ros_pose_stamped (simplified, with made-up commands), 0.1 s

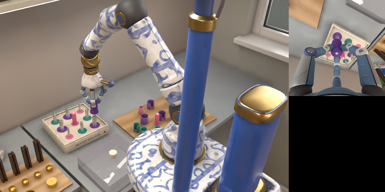R 520 29 949, 0 0 -100, 15 99 0, 25, tips 0 -20 146, 17 10 146, -18 11 146. Base. Camera -419 674 1750, 58 -59 -56, -70 -71 2
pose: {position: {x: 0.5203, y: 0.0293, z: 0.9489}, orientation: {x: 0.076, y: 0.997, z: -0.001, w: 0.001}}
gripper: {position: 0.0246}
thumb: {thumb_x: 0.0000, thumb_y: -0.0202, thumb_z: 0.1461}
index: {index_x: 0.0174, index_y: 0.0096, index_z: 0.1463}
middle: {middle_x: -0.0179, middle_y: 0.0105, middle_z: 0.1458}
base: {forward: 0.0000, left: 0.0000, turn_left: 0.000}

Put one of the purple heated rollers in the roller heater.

pose: {position: {x: 0.5226, y: 0.0326, z: 0.9478}, orientation: {x: 0.076, y: 0.997, z: 0.001, w: 0.002}}
gripper: {position: 0.0092}
thumb: {thumb_x: 0.0000, thumb_y: -0.0100, thumb_z: 0.1420}
index: {index_x: 0.0038, index_y: 0.0017, index_z: 0.1399}
middle: {middle_x: -0.0059, middle_y: 0.0035, middle_z: 0.1398}
base: {forward: 0.0001, left: 0.0001, turn_left: 0.000}
